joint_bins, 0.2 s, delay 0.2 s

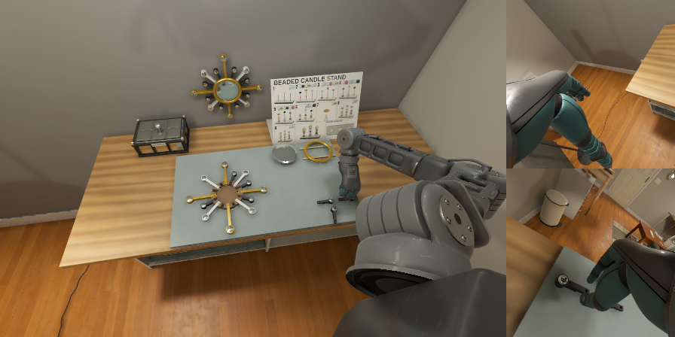R joints -61 40 47 89 84 -101 -155, 21 -604 60, 1 1 -100, -41 91 1, 11, tips 15 29 124, 15 64 126, 7 44 74, -10 40 66. L joints 77 37 -58 111 53 -100 60, 548 119 442, 0 0 -100, -100 0 0, 96, tips 15 12 123, 21 -106 124, 4 -106 125, -13 -107 122. Torso joints 539. Base. Head -68 54. Camera 188 -68 815, 22 -55 -81, -93 -38 0

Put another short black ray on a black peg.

127 127 128 128 128 128 125 28 128 128 128 128 128 128 128 128 128 128 128 128 128 128 128 128 128 128 128 255 128 128 128 128 128 128 128 128 128 128 128 128 128 128 128 128 128 128
